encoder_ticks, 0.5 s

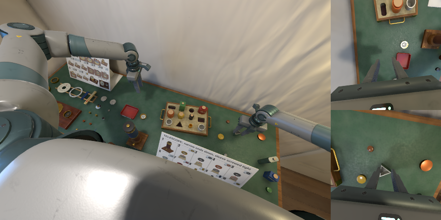R joints 59 50 -97 94 -114 63 -127, 536 -337 36, -1 0 -100, -4 -100 0, 39. L joints 81 56 -106 104 79 -68 -30, 557 359 178, 0 0 -100, -99 -17 0, 45. Torso joints 885. Base. Camera 119 23 813, 46 17 -87, 34 -94 0
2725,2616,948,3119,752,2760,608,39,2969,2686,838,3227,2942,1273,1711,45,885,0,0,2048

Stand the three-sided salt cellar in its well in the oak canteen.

2778,2642,953,3202,772,2820,655,29,2969,2686,838,3227,2943,1272,1711,45,885,0,0,2048
